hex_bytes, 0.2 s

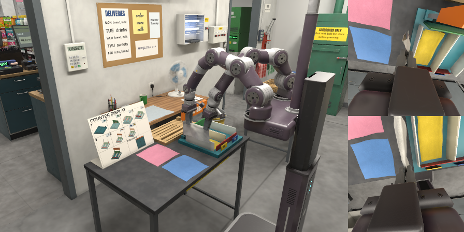R 191 633 1381, -17 97 16, 66 -1 75, 8. L 89 636 1470, -1 100 1, 66 0 75, 8. Base. Camera 832, 0 37 93, 100 1 0

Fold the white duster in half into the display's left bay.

800800800800800800F38800800800800800800F39800800800
